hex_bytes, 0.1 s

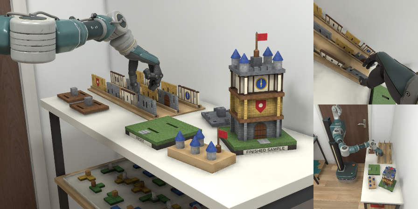R -52 349 1372, -1 100 0, 86 0 51, 36, tips 15 20 125, 24 71 126, 6 71 125, -10 40 66, -21 39 59. Base. Camera 438, -1 28 96, 100 4 0

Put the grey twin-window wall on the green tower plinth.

800800800800800800B038008008008008008008007E1801800800800800800800800800800
